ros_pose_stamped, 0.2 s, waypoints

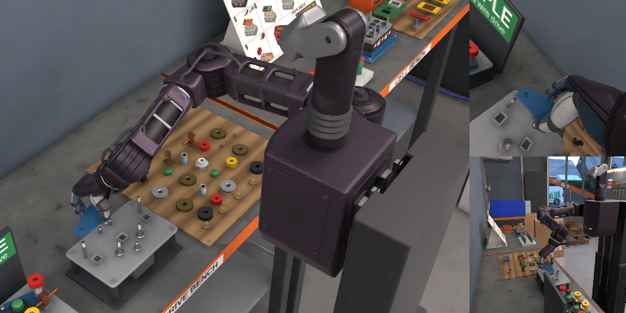R 461 144 1023, 0 0 -100, 99 16 0, 40, tips 14 9 105, 20 60 106, 6 63 105, -8 35 47, -18 35 43. Base. Camera -275 717 1990, 42 -61 -67, -81 -59 3
pose: {position: {x: 0.4613, y: 0.1438, z: 1.0231}, orientation: {x: -0.649, y: -0.761, z: 0.002, w: 0.001}}
gripper: {position: 0.0399}
thumb: {thumb_x: 0.0136, thumb_y: 0.0091, thumb_z: 0.1046}
index: {index_x: 0.0196, index_y: 0.0602, index_z: 0.1056}
middle: {middle_x: 0.0055, middle_y: 0.0631, middle_z: 0.1054}
ring: {ring_x: -0.0083, ring_y: 0.0353, ring_z: 0.0470}
little: {little_x: -0.0184, little_y: 0.0351, little_z: 0.0430}
base: {forward: 0.0000, left: 0.0000, turn_left: 0.000}

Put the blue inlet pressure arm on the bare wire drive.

pose: {position: {x: 0.4546, y: 0.1539, z: 1.0132}, orientation: {x: -0.649, y: -0.761, z: 0.001, w: 0.002}}
gripper: {position: 0.0253}
thumb: {thumb_x: 0.0143, thumb_y: 0.0257, thumb_z: 0.1025}
index: {index_x: 0.0185, index_y: 0.0512, index_z: 0.1036}
middle: {middle_x: 0.0052, middle_y: 0.0550, middle_z: 0.1034}
ring: {ring_x: -0.0084, ring_y: 0.0355, ring_z: 0.0467}
little: {little_x: -0.0181, little_y: 0.0353, little_z: 0.0431}
base: {forward: 0.0002, left: 0.0001, turn_left: 0.001}
